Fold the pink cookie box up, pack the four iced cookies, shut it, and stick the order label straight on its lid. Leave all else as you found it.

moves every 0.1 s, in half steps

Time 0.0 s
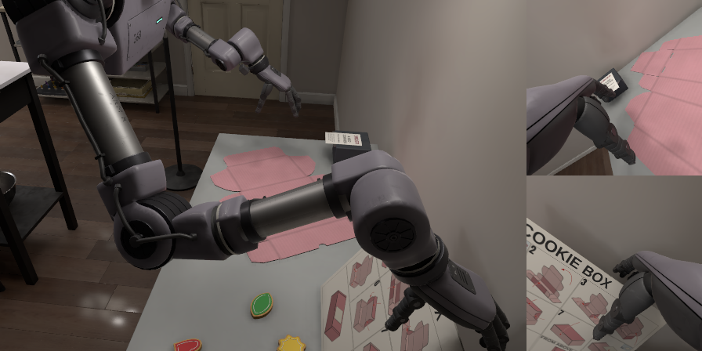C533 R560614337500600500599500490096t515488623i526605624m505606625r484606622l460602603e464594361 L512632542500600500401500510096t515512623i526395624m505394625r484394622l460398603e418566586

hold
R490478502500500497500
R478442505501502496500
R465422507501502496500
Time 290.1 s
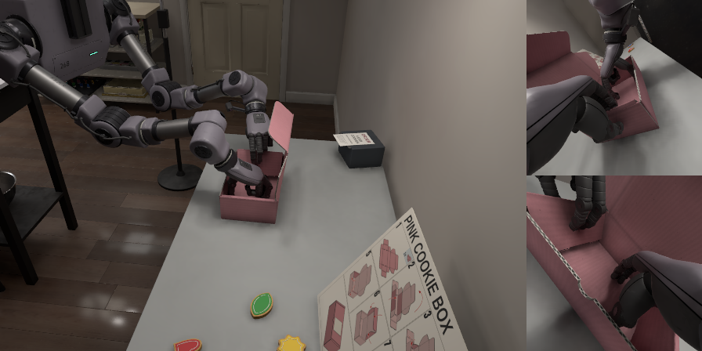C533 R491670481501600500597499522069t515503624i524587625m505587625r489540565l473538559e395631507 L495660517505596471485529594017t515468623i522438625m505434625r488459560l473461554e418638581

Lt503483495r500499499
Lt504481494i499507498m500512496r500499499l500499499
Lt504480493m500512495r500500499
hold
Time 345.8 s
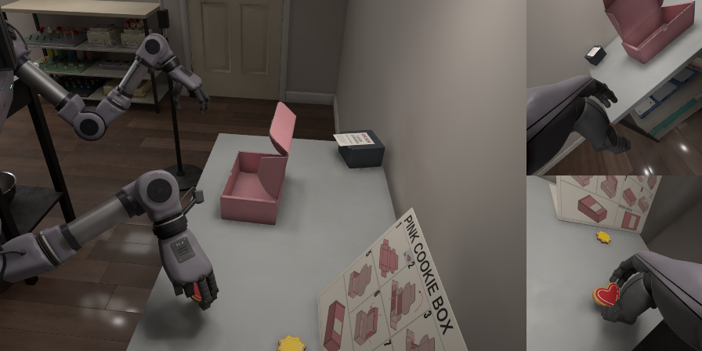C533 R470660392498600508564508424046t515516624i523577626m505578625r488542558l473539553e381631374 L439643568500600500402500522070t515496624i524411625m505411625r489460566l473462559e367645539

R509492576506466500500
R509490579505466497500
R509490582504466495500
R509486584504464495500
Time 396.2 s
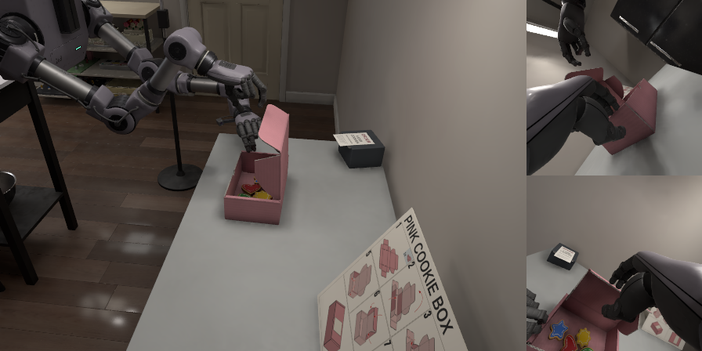C533 R492608501536593495592464488040t515519625i523574625m505574626r489540566l473538559e399627523 L491657524529566431497573569030t515476625i523430625m505431625r489460566l473462560e405625601

R557472498502502510500
R559482495502502507500
R559494493502504504500
R556506493502504504500 Lm500498501
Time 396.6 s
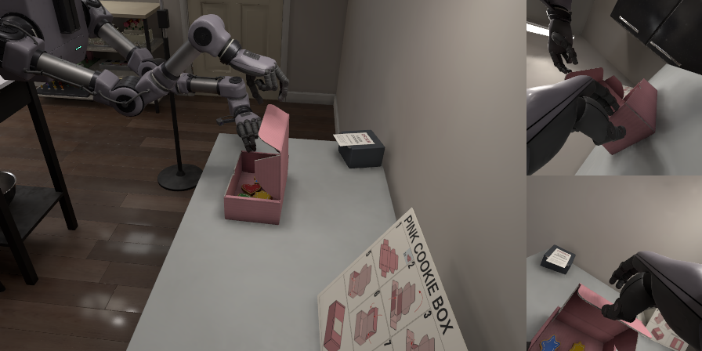C533 R507602500529596496595471485040t515519625i523574625m505574626r489540566l473538559e407612521 L491657524529566431497573569030t515476625i523430625m505432625r489460566l473462560e405625601

R555518492500502506500
R552528492500498503500
R546540495499496502500
R533546499 Lm500497501
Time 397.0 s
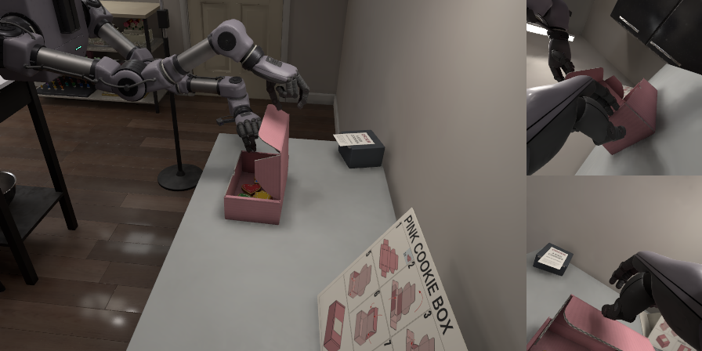C533 R519607498525597496596474486040t515519625i523574625m505574626r489540566l473538559e411600519 L491657524529566431497573569030t515476625i523430625m505432625r489460566l473462560e405625601

R509542502500498500500
R483536504
R465528507502500504500
R455524509502500507500
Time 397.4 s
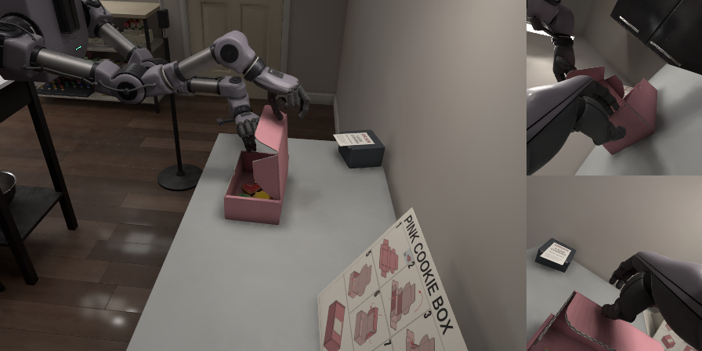C533 R518613498525597496596475487040t515519625i523574625m505574626r489540566l473538559e410605519 L491657524529566431497573569030t515476625i523430625m505431625r489460566l473462560e405625601

R452524509501500508500 Lm500497501
R451528508501500511500t501499500 Lm500496501
R454534508502500513500
R454538508502500513500t501498500
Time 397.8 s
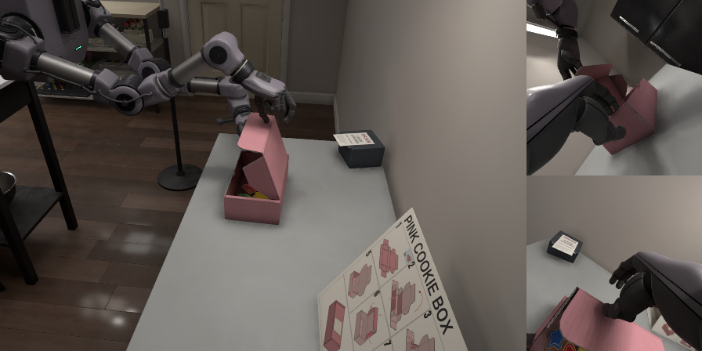C533 R508618499518598497597482486038t515521624i523574625m505574626r489540566l473538559e407613520 L491657524529566431497573569030t515476625i523430625m505431625r489460566l473462560e405625601

R452540509501500514500t501497500
R455542509503500515500
R461542509504500514500t500497500 Lm500496501
R465542507502500513500t500497500
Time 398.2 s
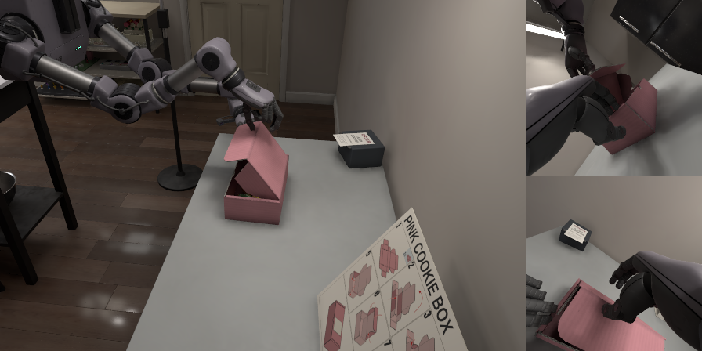C533 R500624501510600499599490486039t515520624i523574625m505574626r489540566l473538559e404620521 L491657524529566431497573569030t515476625i523430625m505431625r489460566l473462560e405625601

R468542507502500513500
R469540505501500514500
R469540505502500513500
R472536505502500510500
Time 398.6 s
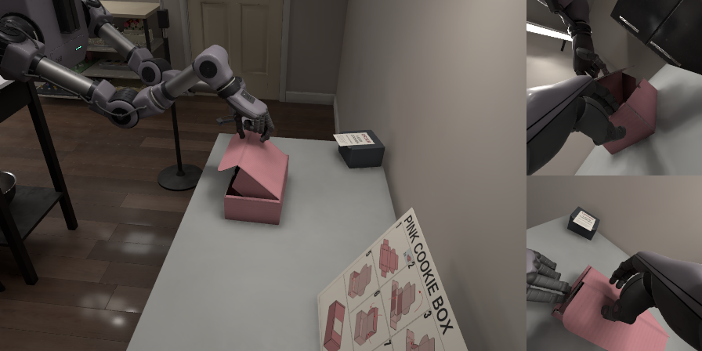C533 R493633502499600500599501486042t515518624i523574625m505574626r489540566l473538559e401624522 L491657524529566431497573569030t515476625i523430625m505431625r489460566l473462560e405625601

R485522503500500506500t500501500
R493508502
Lm500496502
Rt500502500
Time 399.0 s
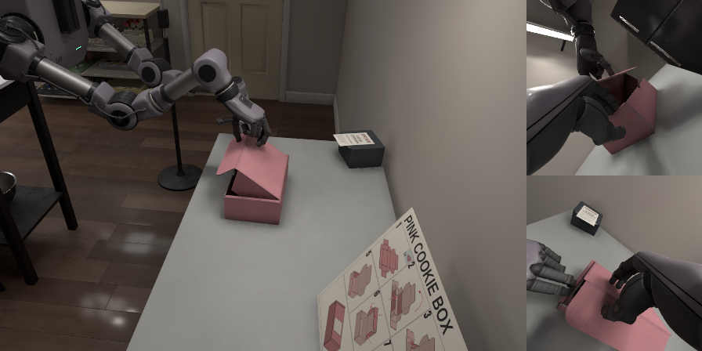C533 R492635502497600500599503486042t515517624i523574625m505574626r489540566l473538559e401625522 L491657524529566431497573569030t515476625i523430625m505431625r489460566l473462560e405625601

R493506502500500494500
R490512502497500482500t500502500
R486518504495500472500t500503500
R486518504495500466500
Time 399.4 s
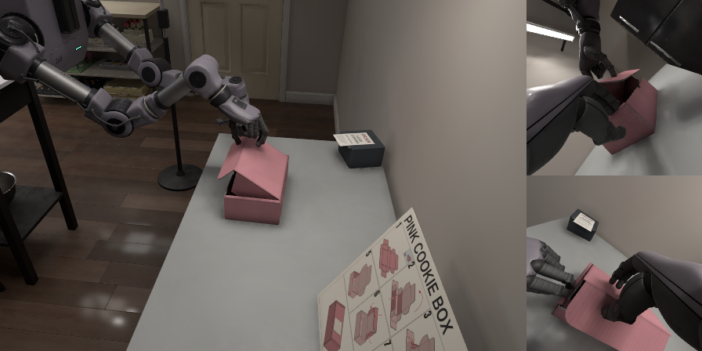C533 R491636502512599498598488486042t515517624i523574625m505574626r489540566l473538559e396632523 L491657524529566431497573569030t515476625i523430625m505431625r489460566l473462560e405625601

R490518502495500466500t500504500
R496518502496500468500
R503518500496498470500t500505500
R510516501497498473500t500506500
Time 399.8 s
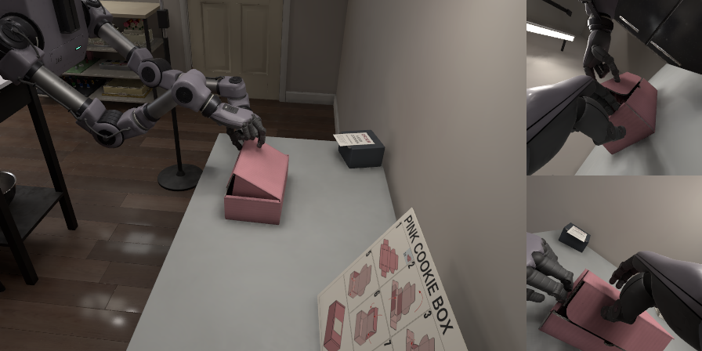C533 R492639502532595496594468487043t515516625i523574625m505574626r489540566l473538559e387642525 L491657524530566431497573569030t515476625i523430625m505431625r489460566l473462560e405625601

R511514499497500479500t500507500
R507512501t500509500 Li498528491
Rt500510499
Rt501511499 Lm500496501
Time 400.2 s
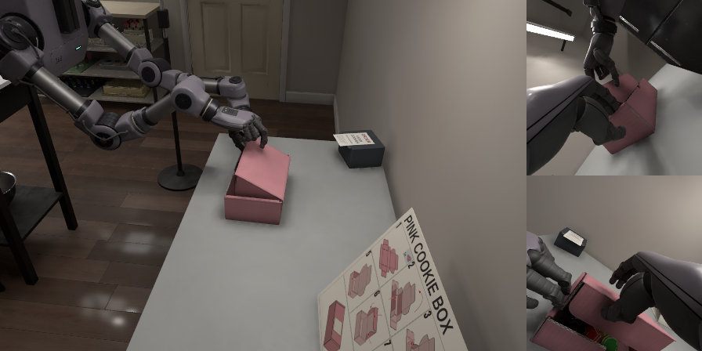C533 R494639501540592494591460488043t514516625i523574625m505574626r489540566l473538559e384644526 L491657524530566431497573569031t515476625i523429626m505430625r489460566l473462560e405625601

Rt501511499 Li498528490
hold
Rt501510499
Rt501510499
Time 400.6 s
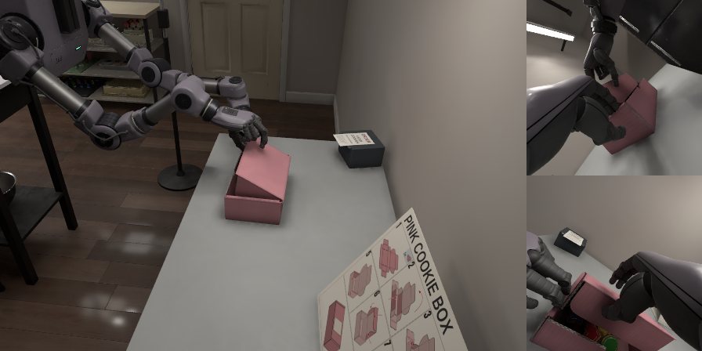C533 R494639501540592494591460488041t515518625i523574625m505574626r489540566l473538559e384644526 L491657524530566431497573569031t515476625i523430626m505430625r489460566l473462560e405625601

hold
Rt501510499 Li498529490
hold
Rt501506499
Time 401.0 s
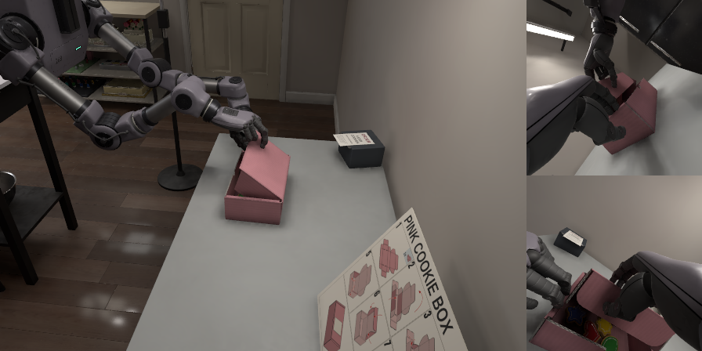C533 R494639501540591494591460488035t515524624i523574625m505574626r489540566l473538559e384644526 L491657524529566431497573569031t515476625i523430626m505430625r489460566l473462560e405625601

R496508502500500497500t501504499
R490520502498500490500t501502500 Li498529489
R483536504497500482500t501500500
R480542504497500479500
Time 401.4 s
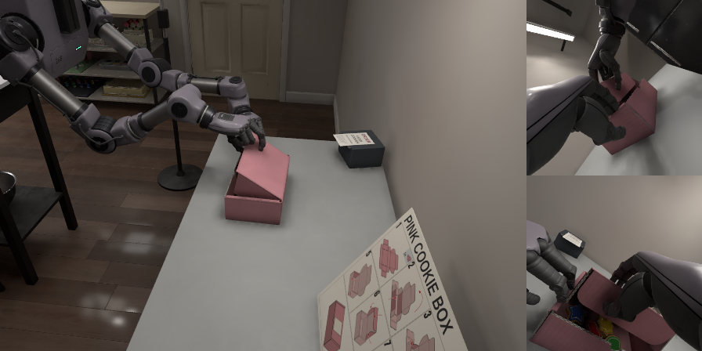C533 R493642501546588493588453488036t515524624i523574625m505575626r489540566l473538559e380648526 L491657524529566431497573569030t515476625i523430625m505431625r489460566l473462560e405625601

R483536504497500482500t501500500
R482522506501500496500t501500500
R479510509502500513500t500499500m500500499 Lm500496502
R482504508503500524500t500501500m500499499
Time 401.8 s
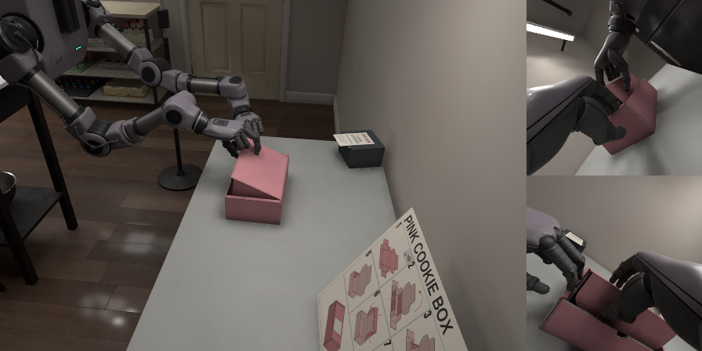C533 R489646502547588493587452488043t515518624i523576626m505577626r489540566l473538559e375651528 L491657524529566431497573569030t515476625i523430625m505431625r489460566l473462560e405625601

R485506508505500531500
R486510507505500534500i500499500m500498500
R489514504505500534500t500506499i500497499m500496499r500500499 Lm500495502
R489512504503500524500t500506499i500496499r500500497l500500498
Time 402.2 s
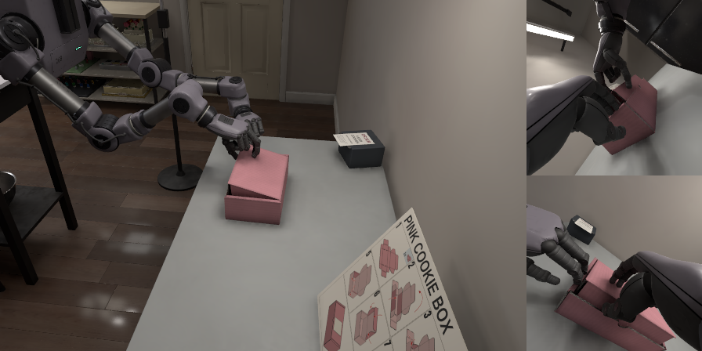C533 R487648503526596497596474487038t515523624i523574625m505577625r489540566l473538559e382646527 L491657524530566431497573569030t515476625i523430625m505431625r489460566l473462560e405625601

Rt500498500i500499500m500496500r500499500l500500501 L489536507506500502500
Rm500497500r500500501l500500501
Rm500497500
Rm500496499
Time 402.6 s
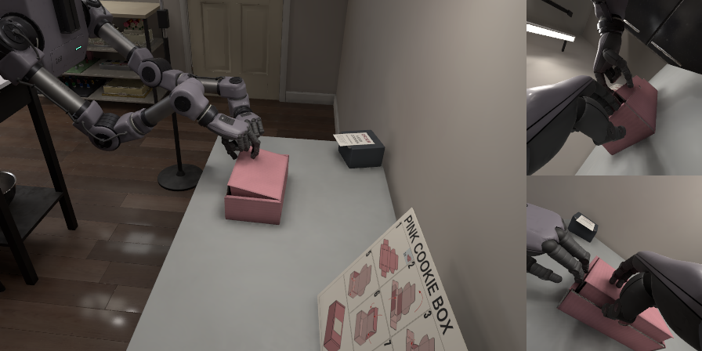C533 R487648503525597496596475487040t515520624i523574625m505576626r489540566l473538560e383645527 L491657524530566431497573568030t515476625i523430625m505431625r489460566l473462560e405625601

R493508502502500504500
R493514502501500511500m500496499 Lm500494502
R493520502501500517500m500496500
R493522502503500518500m500496500
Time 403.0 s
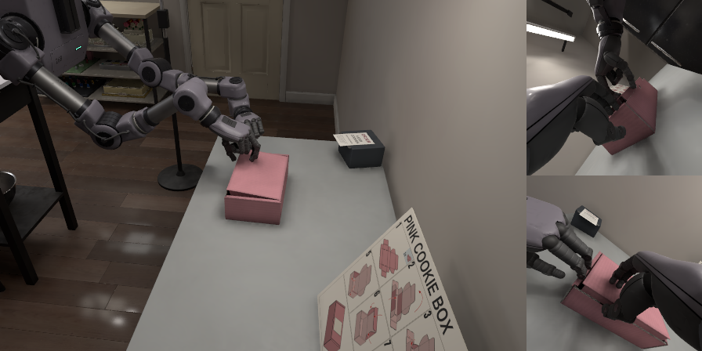C533 R486651503516599497598484487039t515520624i523574625m505574625r489540566l473538560e385644526 L491657524530566431497573568030t515476625i523430625m505431625r489460566l473462560e405625601

R492520501504500517500
hold
hold
R493506505m500499500
hold
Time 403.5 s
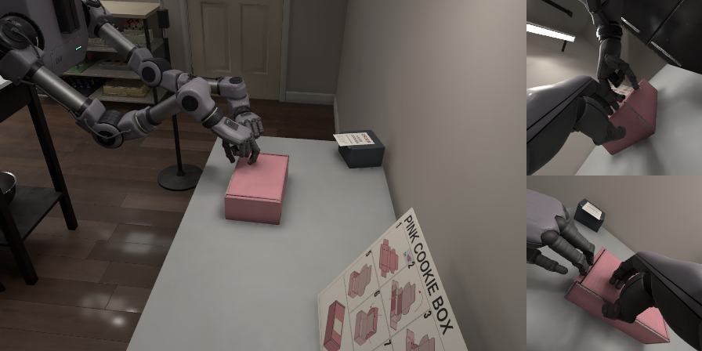C533 R486652503511599498598489487038t515520624i523574625m505572625r489540566l473538560e386642525 L491657524530566431497573568030t515476625i523430625m505431625r489460566l473462560e405625601

Rm500500499 Lm500494503
R495508503m500501500
R495512503
R493512502 Lm500493503
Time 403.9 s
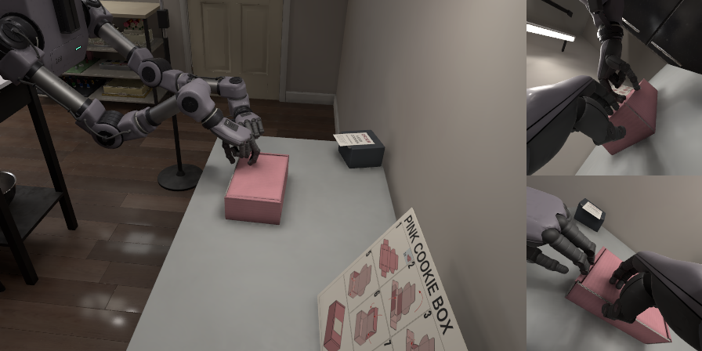C533 R486653503511599499598489487039t515520624i523575625m505573625r489540566l473538560e386642525 L491657524530566431497573568030t515476625i523430625m505431625r489460566l473462560e405625601

R493512502m500501500
R496508502m500501500
Rm500502501
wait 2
R495502503m500502501 L495504503504500501500t500503500i498526491m500490503
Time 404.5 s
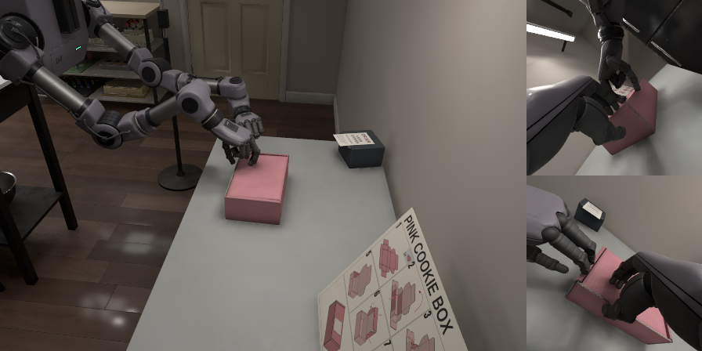C533 R486653503511599499598489487039t515520624i523574625m505573625r489540566l473538560e386643525 L491657524530566431497573568030t515476625i523430625m505431625r489460566l473462560e405625601

R495492503500500500500 L499476502500500500500t500506500i498522492m500485502
R496472502m500502501 L502462501i499516493m500493499
R500452503m500501500 L503460503i500503498m500502498
R503464500m500499499 L503472500i501485505m500506498
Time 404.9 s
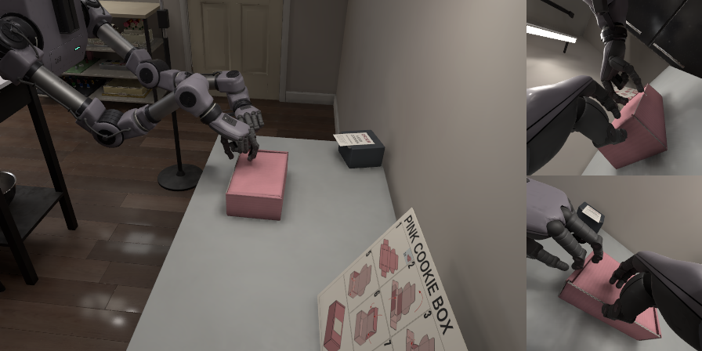C533 R485649504511599499598489487040t515520624i523574625m505575626r489540566l473538560e388641525 L491651524530565431497573568031t515481625i521451618m505419627r489460566l473462560e404626600

R501488498 Li502477507
Li502479506
Li501488502
hold
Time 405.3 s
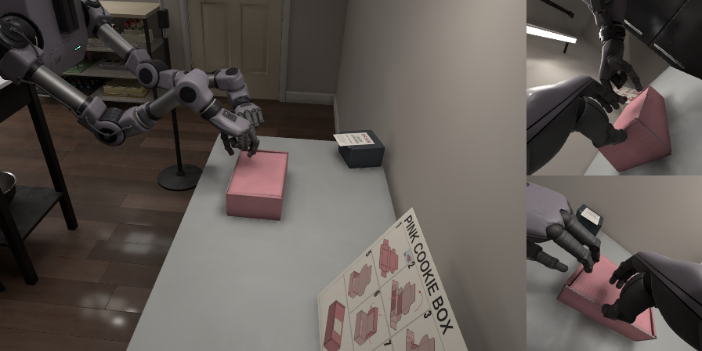C533 R485646504511599499598489487040t515520624i523574625m505574625r489540566l473538560e388640525 L491649524530566431497573568041t515482625i523427625m505425625r489460566l473462560e403626600

hold
R501502498
R505500497
hold
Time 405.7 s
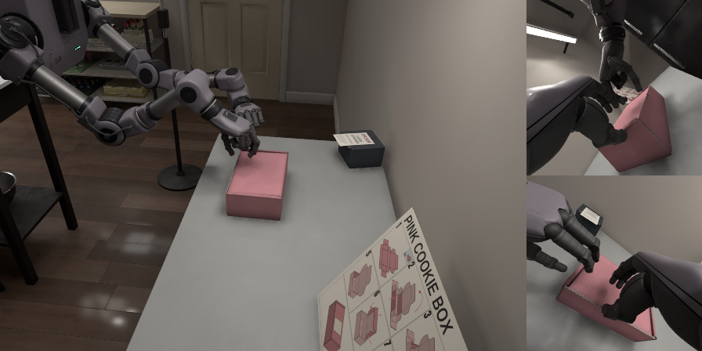C533 R486646503511599499598489487040t515520624i523574625m505574625r489540566l473538560e389640525 L491649524530566431497573568042t515482624i523425625m505425625r489460566l473462560e403626600

hold
hold
hold
R500500500 B505502508
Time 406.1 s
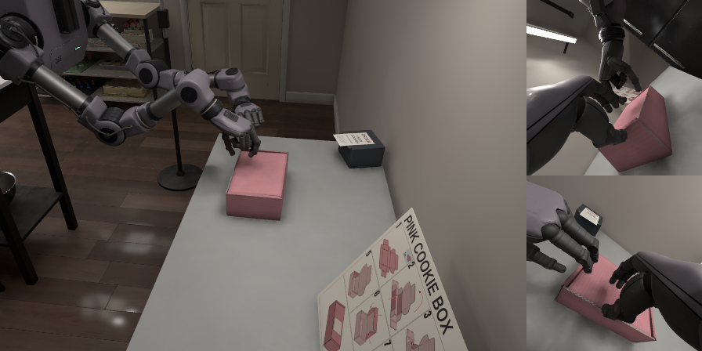C533 R486646503511599499598489487040t515520624i523574625m505574625r489540566l473538560e389640525 L491649524530566431497573568042t515482624i523425625m505425625r489460566l473462560e403626600

B517506523
B530511540
B539516553
B545519561
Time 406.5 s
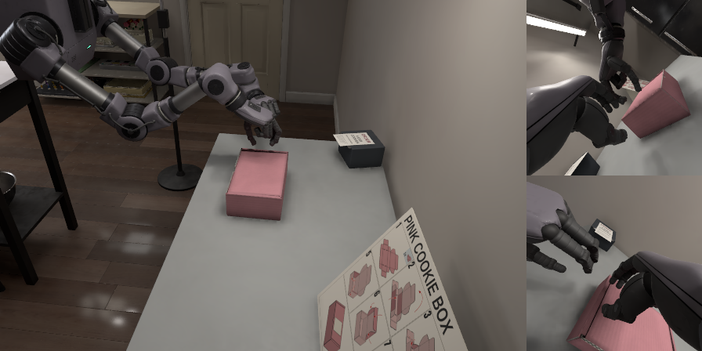C533 R501646519511599500599489495039t515520624i523574625m505574625r489540566l473538560e406640536 L505649541536566433491573568042t515482624i523425625m505425625r489460566l473462560e412626612

B546520563
B542518558
B533513545
B522508530
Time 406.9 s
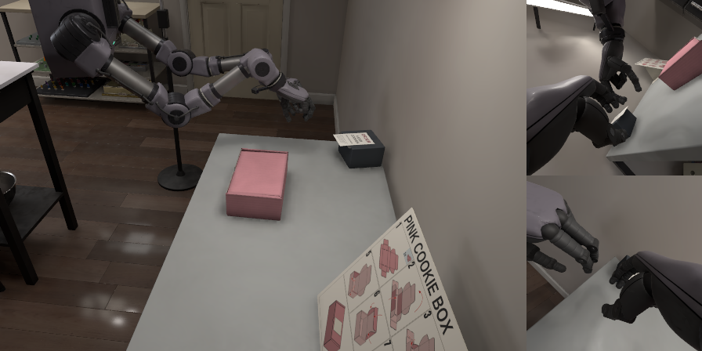C533 R529645560511599502598489513039t515520624i523574625m505574625r489540566l473538560e431639557 L529648582547566441480573565042t515482624i523425625m505425625r489460566l473462560e424626633

L494504492 B509504513
hold
hold
hold
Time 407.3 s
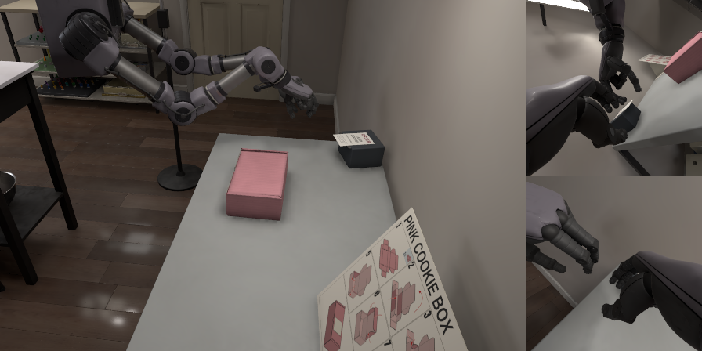C533 R533646568511599502598489517039t515520624i523574625m505574625r489540566l473538560e434640560 L532649590549566443477573564042t515482624i523425625m505425625r489460566l473462560e425626636

hold
hold
hold
hold
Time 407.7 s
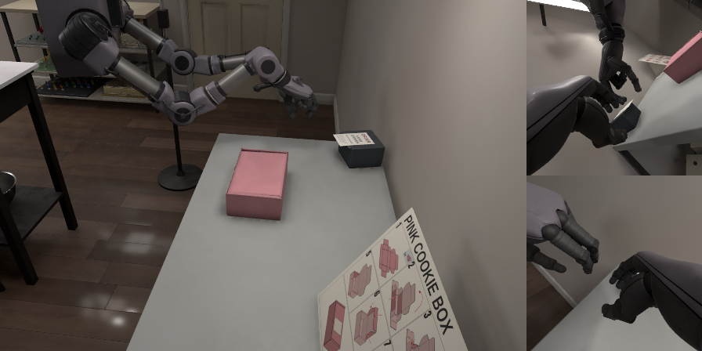C533 R533646568511599502598489517039t515520624i523574625m505574625r489540566l473538560e434640560 L532649590549566443477573564042t515482624i523425625m505425625r489460566l473462560e425626636

hold
R517508480503500487500t500501500i500498500m500499500
R534516461505500473500t499500500i500499500
R537518447506502468500t500507499i500497499m500497499r500500499l500500499
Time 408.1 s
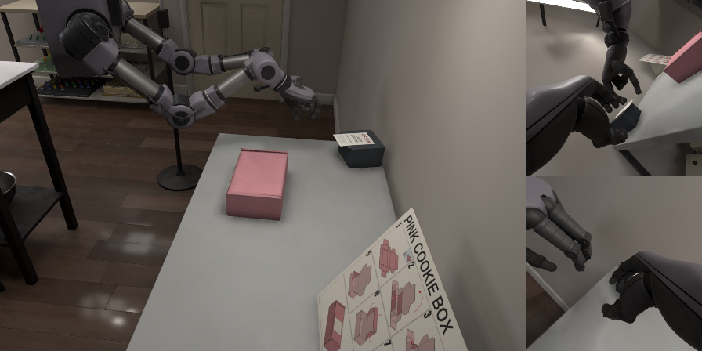C533 R537647564520598504596479516038t515520624i523573625m505574625r489540566l473538560e432642555 L532649590549566443477573564042t515482624i523425625m505425625r489460566l473462560e425626636

R534514451506502468500t500501500i500499500m500499500r500499500l500500499
R530508452505500467500r500500501l500500501
R524506450505500467500t501508499i500495500m500496500r500500499l500500499
R519502447505502467500t500500501i500499500m500500501r500501500l500500501
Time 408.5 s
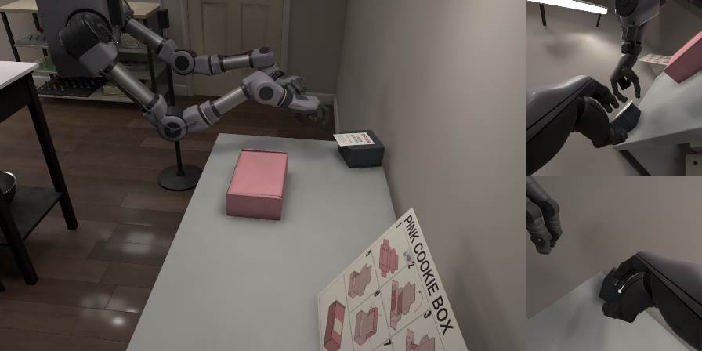C533 R544649554543590508589456515033t515524624i523571625m505572625r489540566l473538560e428648544 L532649590549566443477573564042t515482624i523425625m505425625r489460566l473462560e425626636

R515498449505502467500t500502500i500499500m500499500
R510494451503500469500t499497500l500500501
R506492453505500470500t500498500m500499500
R501490459504500474500
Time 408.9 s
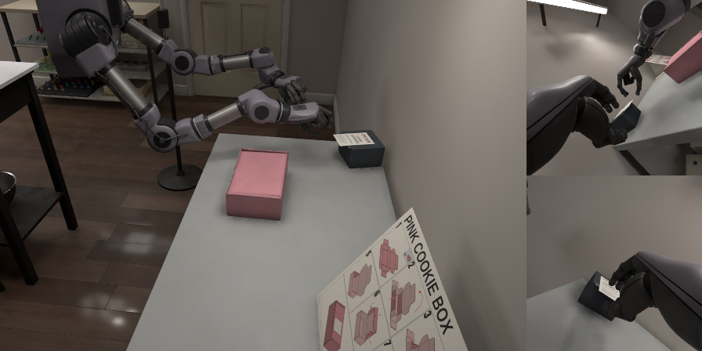C533 R548648543563577510576436512031t515524624i523570625m505571625r489540566l473538560e422651534 L532649590549566443477573564042t515482624i523425625m505425625r489460566l473462560e425626636

R498492469503500481500
R499494483502500489500
hold
R502500501
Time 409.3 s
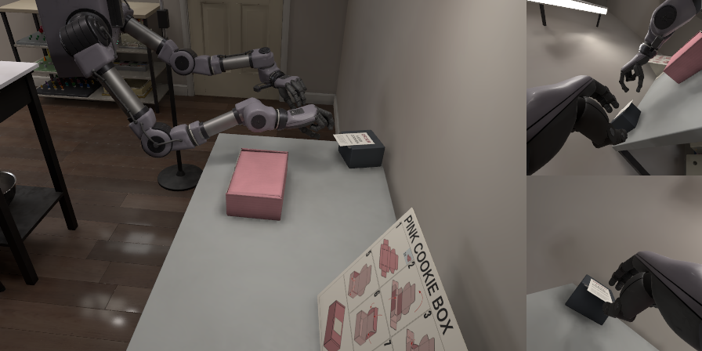C533 R548646538570571511570429511032t515523624i523570625m505570625r489540566l473538560e420652529 L532649590549566443477573564042t515482624i523425625m505425625r489460566l473462560e425626636

hold
hold
hold
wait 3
R511516502
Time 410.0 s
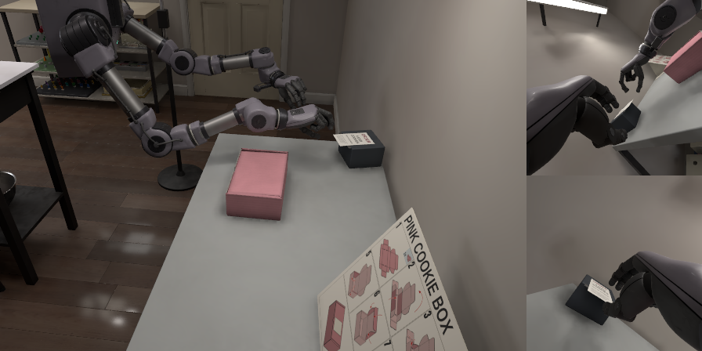C533 R548646538570571511570429511032t515523624i523570625m505570625r489540566l473538560e420652530 L532649590549566443477573564042t515482624i523425625m505425625r489460566l473462560e425626636

R526530504
R533530505
R534524503
R534512503
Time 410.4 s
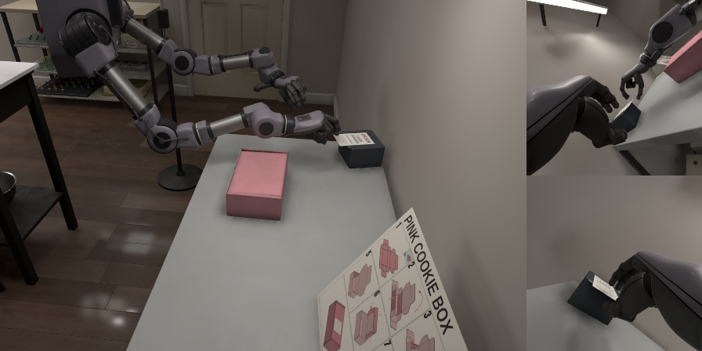C533 R554652539570571512570429511032t515523624i523570625m505570625r489540566l473538560e425650532 L532649590549566443477573564042t515482624i523425625m505425625r489460566l473462560e425626636

R536504504
R536502507
R534502506
R519498503
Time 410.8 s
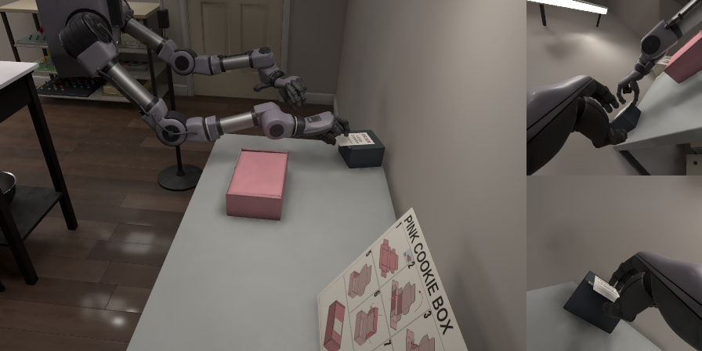C533 R562653541570571512570429511032t515523624i523570625m505570625r489540566l473538560e432645535 L532649590549566443477573564042t515482624i523425625m505425625r489460566l473462560e425626636

R504492501
hold
R498498499
hold
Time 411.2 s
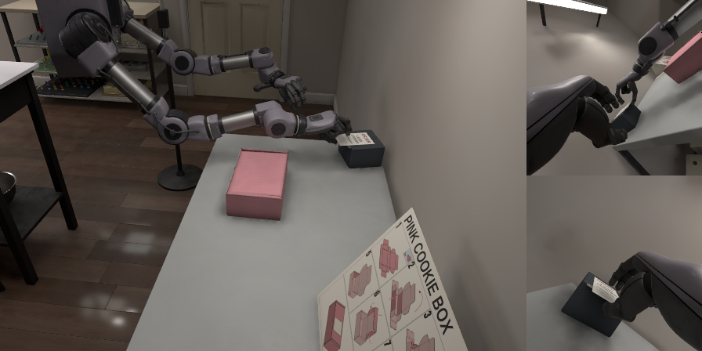C533 R563652541570571511570429511032t515523624i523570625m505570625r489540566l473538560e432644535 L532649590549566443477573564042t515482624i523425625m505425625r489460566l473462560e425626636

Rt500503500i500497500m500497500
Rt500505500i500496500m500495500
Ri500496500m500495500
Rt500504500i500496500m500495500
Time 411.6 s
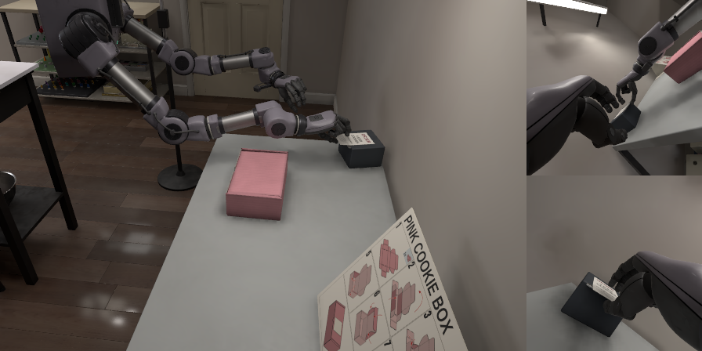C533 R563652541570571511570429511024t515527624i522567625m505566625r489540566l473538560e432644535 L532649590549566443477573564042t515482624i523425625m505425625r489460566l473462560e425626636

Rt500504500i500496500m500495500
Ri500496500m500495500
Rt500504500i500495500m500495500
Rt500504500i500495500m500495500
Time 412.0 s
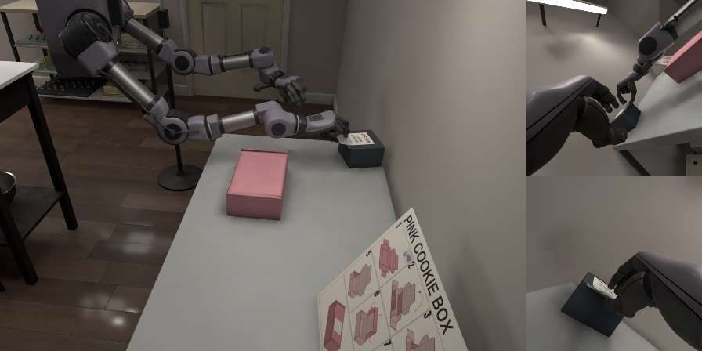C533 R563652541570571511570429511015t515531624i522562625m505560625r489540566l473538560e432644535 L532649590549566443477573564042t515482624i523425625m505425625r489460566l473462560e425626636

Rt500504500i500495500m500495500
Rt500504500i500495500m500495500
Rt500504500i500495500m500495500
Rt500504500i500495500m500495500
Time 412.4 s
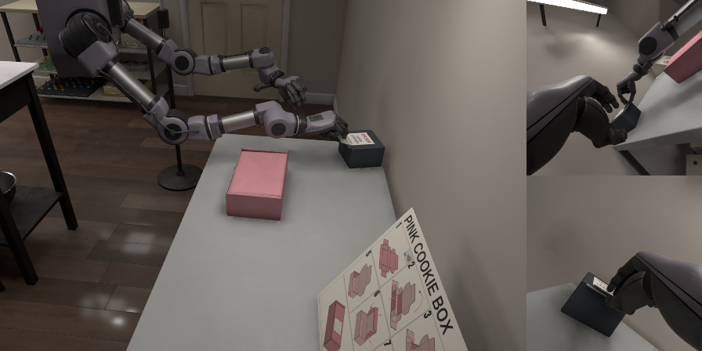C533 R563652541570571511570429511003t515536624i521556625m505554626r489540566l473538560e432644535 L532649590549566443477573564042t515482624i523425625m505425625r489460566l473462560e425626636

Rt500504500i500495500
Rt500501499i500499499m500499499
Rt500506498i500498499m500497498r500500499l500500499
Rt501510497i500497498m500495497r500500497l500500497
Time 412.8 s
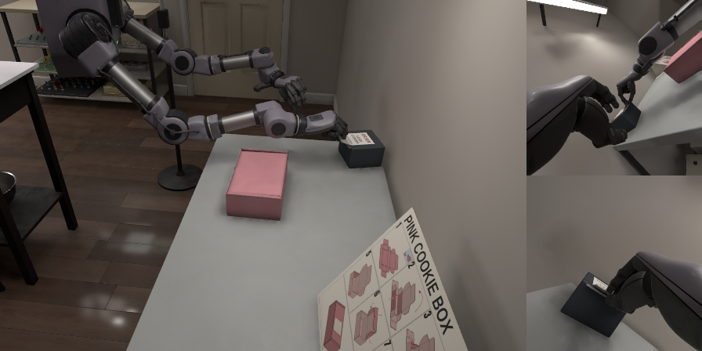C533 R563652541570571511570429511000t515537624i521553625m505553626r489541566l473538560e432644535 L532649590549566443477573564042t515482624i523425625m505425625r489460566l473462560e425626636

Rt501511496i500495498m500494497
Rm500493497r500500497l500500497
Rr500500497l500500498
Rt501509497l500500498
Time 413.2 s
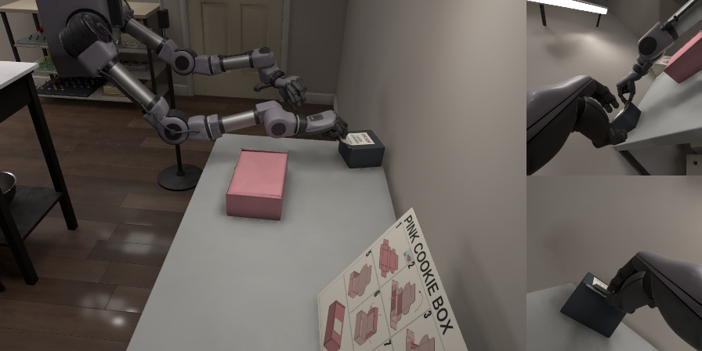C533 R563652541570571511570429511000t515539624i521553625m505552625r489541563l473538556e432644535 L532649590549566443477573564042t515482624i523425625m505425625r489460566l473462560e425626636

Rr500500497l500500498
R497492500l500500498
R496476499r500501497l500501498
R493460499r500501497l500501498
